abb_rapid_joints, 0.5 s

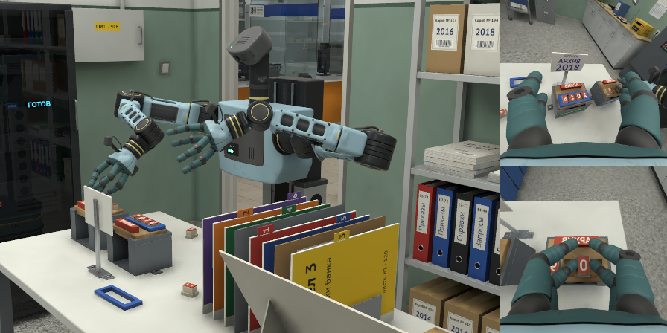R joints 104 35 -103 114 -131 74 -2, 569 -84 151, 76 0 -65, 0 -100 0, 13, tips 19 -15 131, 19 15 131, -19 15 131, -19 -16 131. L joints 59 90 -38 136 -101 41 -42, 495 212 297, 80 -46 -38, -34 -88 33, 112, tips 19 66 131, 19 -66 131, -19 -66 131, -19 66 131. Torso joints 600. Base. Camera 1365 1530 596, -63 -75 -21, -77 64 1
T_ROB_R: MoveAbsJ [104.1,35.1,-103.2,114.0,-131.5,74.0,-1.7], vmax, fine, tool0;
T_ROB_R: g_MoveTo 13.5;
T_ROB_R: Set_thumb [18.6,-14.9,130.9];
T_ROB_R: Set_index [18.6,14.8,130.9];
T_ROB_R: Set_middle [-18.6,15.2,131.1];
T_ROB_R: Set_ring [-18.6,-15.5,130.8];
T_ROB_L: MoveAbsJ [59.3,89.8,-38.3,135.5,-100.9,40.6,-41.8], vmax, fine, tool0;
T_ROB_L: g_MoveTo 111.7;
T_ROB_L: Set_thumb [18.6,66.1,131.0];
T_ROB_L: Set_index [18.6,-66.1,131.0];
T_ROB_L: Set_middle [-18.6,-66.1,131.0];
T_ROB_L: Set_ring [-18.6,66.2,131.0];
Set_torso [599.5];
Set_base [0.0,0.0,0.0];

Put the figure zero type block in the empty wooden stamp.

T_ROB_R: MoveAbsJ [102.2,34.7,-104.5,113.8,-134.2,73.3,-0.1], vmax, fine, tool0;
T_ROB_R: g_MoveTo 13.4;
T_ROB_R: Set_thumb [18.6,-15.0,130.9];
T_ROB_R: Set_index [18.6,15.0,131.0];
T_ROB_R: Set_middle [-18.6,10.2,129.7];
T_ROB_R: Set_ring [-18.6,-10.5,129.6];
Set_base [0.0,0.2,0.0];
